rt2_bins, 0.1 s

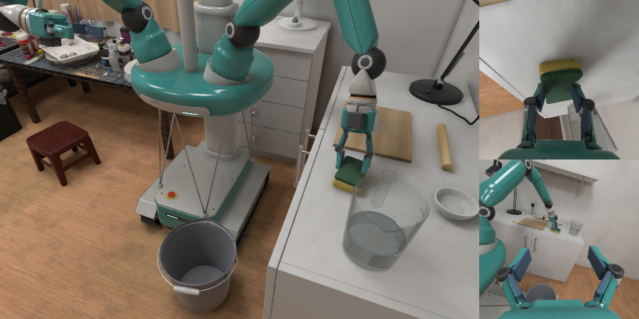R 445 -42 1004, -9 99 -7, 95 11 28, 96. L 392 608 759, 43 10 -90, 17 97 19, 46. Camera 1038 575 1254, -72 -29 -63, -37 93 0

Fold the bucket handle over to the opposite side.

0 134 134 118 123 141 125 106 127 126 138 133 128 121 134
